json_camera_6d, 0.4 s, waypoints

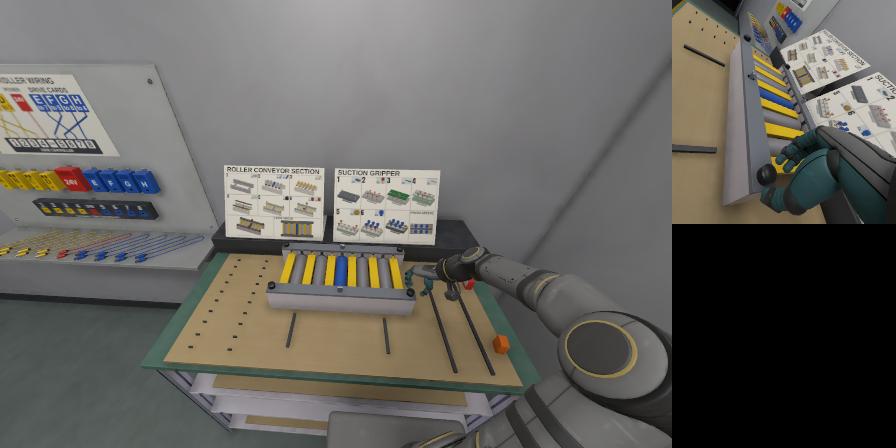R 246 198 688, -4 80 60, -68 -46 57, 30, tips 12 18 104, 18 61 105, 3 61 105. Base. Camera 714, 0 -80 -60
{"arm": {"position": [0.246, 0.198, 0.688], "rotation": [-0.734, 0.382, -0.562, -0.678, -0.465, 0.570], "gripper": 0.030, "thumb": [0.012, 0.018, 0.104], "index": [0.018, 0.061, 0.105], "middle": [0.003, 0.061, 0.105]}, "base": [0.000, 0.000, 0.000]}

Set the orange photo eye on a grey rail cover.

{"arm": {"position": [0.390, 0.254, 0.642], "rotation": [-0.489, 0.510, -0.708, -0.872, -0.304, 0.384], "gripper": 0.034, "thumb": [0.012, 0.016, 0.104], "index": [0.018, 0.062, 0.105], "middle": [0.003, 0.062, 0.105]}, "base": [0.000, 0.000, 0.000]}
